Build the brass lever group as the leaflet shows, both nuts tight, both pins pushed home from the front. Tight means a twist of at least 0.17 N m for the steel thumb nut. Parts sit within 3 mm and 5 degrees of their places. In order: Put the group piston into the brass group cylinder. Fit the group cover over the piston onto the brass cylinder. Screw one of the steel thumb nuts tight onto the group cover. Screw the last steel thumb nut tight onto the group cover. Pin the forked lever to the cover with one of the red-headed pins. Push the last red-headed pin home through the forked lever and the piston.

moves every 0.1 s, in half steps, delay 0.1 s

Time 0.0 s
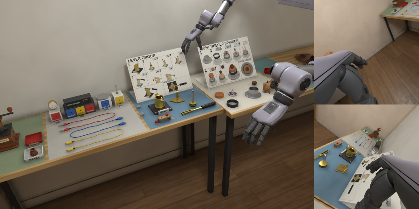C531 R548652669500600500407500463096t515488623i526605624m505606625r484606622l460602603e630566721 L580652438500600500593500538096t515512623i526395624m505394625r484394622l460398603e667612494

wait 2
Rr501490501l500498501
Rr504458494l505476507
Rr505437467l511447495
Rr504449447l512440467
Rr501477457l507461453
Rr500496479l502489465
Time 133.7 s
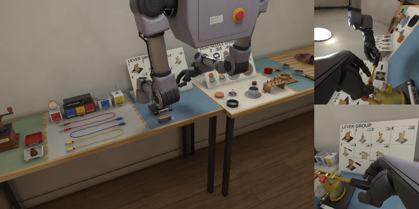C531 R521688621441577476462500593034t515522624i523571625m505571625r489540566l473538559e582626537 L489685589501570572433554448010t514471624i522437625m505455569r488458561l473462556e499626478

L496494484r500501503
Lr500501502
hold
hold
R497482504 L494490485
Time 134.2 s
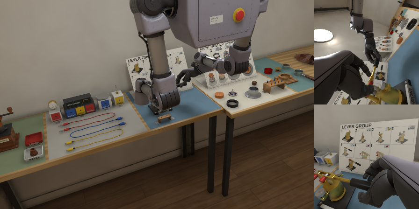C531 R521688621441577476462500593034t515522624i523571625m505571625r489540566l473538559e582626537 L489683585501570572433554448010t514471624i522436625m505456574r489460566l473463559e498626473

R497464508 L490482469
R505446504 L489476458
R515438499 L489474458
R522444495 L490476460
R520460494 L492480468
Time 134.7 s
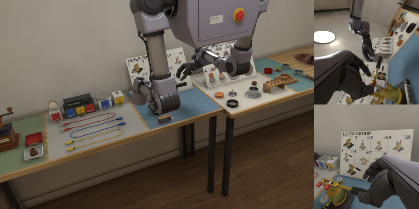C531 R522676622441577476463500593034t515522624i523571625m505571625r489540566l473538559e583626535 L486678576501570572433554448010t514471624i522436625m505456574r489460566l473463559e498625464

R512478496 L495488482
hold
hold
R499498503
hold
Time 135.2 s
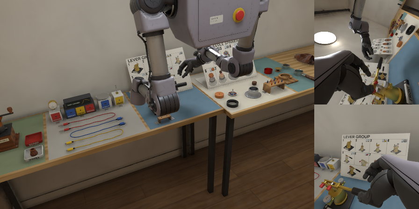C531 R524672621441577476462500593034t515522624i523571625m505571625r489540566l473538559e585626533 L485676573501570572433554448010t514471624i522436625m505456574r489460566l473463559e497624459

R500500500
hold
hold
hold
hold
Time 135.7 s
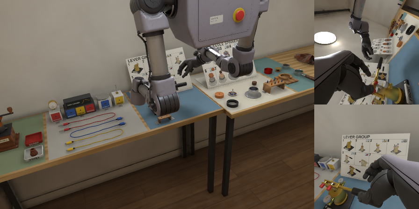C531 R524672621441577476462500593034t515522624i523571625m505571625r489540566l473538559e585626533 L485676573501570572433554448010t514471624i522436625m505456574r489460566l473463559e497624459

hold
hold
hold
hold
hold
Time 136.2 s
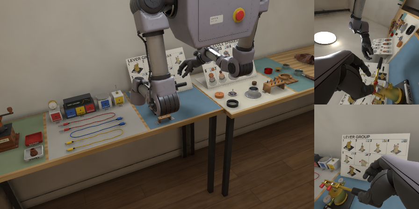C531 R524672621441577476462500593034t515522624i523571625m505571625r489540566l473538559e585626533 L485676573501570572433554448010t514471624i522436625m505456574r489460566l473463559e497624459

done
